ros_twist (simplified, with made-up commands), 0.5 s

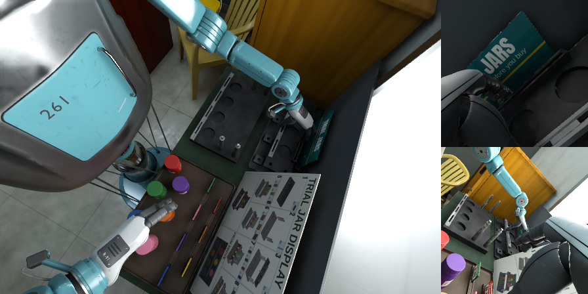R 319 -142 1088, 10 32 -94, 29 89 34, 96, tips 15 -12 123, 21 106 124, 4 106 125. L 573 352 913, 6 0 -100, -100 1 -6, 96, tips 15 9 124, 21 -102 125, 4 -101 125. Base. Camera 425 -88 1578, -10 35 -93, 89 45 7

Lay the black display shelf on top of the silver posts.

right_twist: {linear: {x: 0.000, y: 0.000, z: 0.000}, angular: {x: 0.00, y: 0.00, z: 0.00}}
right_gripper: {position: 0.096}
right_thumb: {thumb_x: 0.000, thumb_y: 0.000, thumb_z: 0.000}
right_index: {index_x: 0.000, index_y: 0.000, index_z: 0.000}
right_middle: {middle_x: 0.000, middle_y: 0.000, middle_z: 0.000}
left_twist: {linear: {x: -0.096, y: -0.012, z: 0.166}, angular: {x: 0.00, y: 0.00, z: 0.00}}
left_gripper: {position: 0.081}
left_thumb: {thumb_x: 0.000, thumb_y: 0.000, thumb_z: 0.000}
left_index: {index_x: 0.000, index_y: 0.000, index_z: 0.000}
left_middle: {middle_x: 0.000, middle_y: 0.000, middle_z: 0.000}
cmd_vel: {linear: {x: 0.000, y: 0.000}, angular: {z: 0.000}}
